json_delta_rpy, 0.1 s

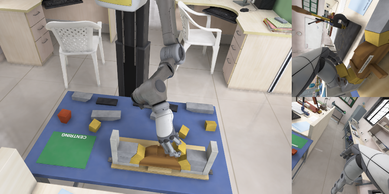R 489 -376 495, 0 0 -100, 100 0 0, 104, tips 9 -10 133, 25 112 135, 7 113 135, -11 113 131. L 657 552 149, -15 59 -79, -97 -24 0, 42, tips 14 -20 134, 26 -79 135, 7 -79 135, -11 -46 60. Base. Camera 1141 606 799, -70 -27 -66, -39 92 4

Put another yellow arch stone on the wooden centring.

{"left": {"position": {"x": 0.0, "y": 0.8, "z": -4.8}, "rotation": {"roll": -0.1, "pitch": 0.3, "yaw": 0.7}, "grip": 0.27}}
